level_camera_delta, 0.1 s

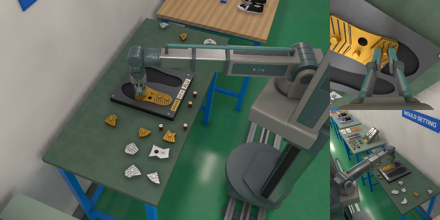R -128 1093 960, 0 100 1, -99 0 -15, 13. Base. Camera 2009, 0 79 61, 100 1 0

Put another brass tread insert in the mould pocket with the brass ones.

R500509500500500500487 B500500500
